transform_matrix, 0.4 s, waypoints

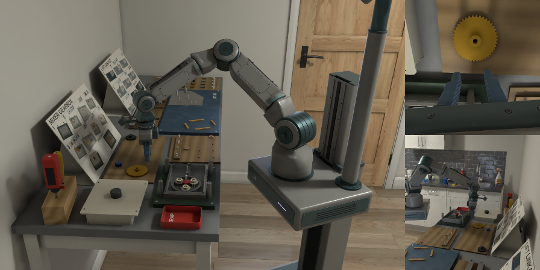R 523 -289 88, -1 1 -100, -29 -96 -1, 36. Base. Camera 823 1069 842, -33 -84 -44, -93 36 1
matrix: 0.957 -0.289 -0.009 0.523 -0.288 -0.957 0.008 -0.289 -0.011 -0.005 -1.000 0.088; gripper: 0.036
base: 0.000 0.000 0.000

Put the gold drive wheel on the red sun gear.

matrix: 0.957 -0.289 -0.004 0.563 -0.289 -0.957 0.002 -0.310 -0.004 -0.001 -1.000 0.067
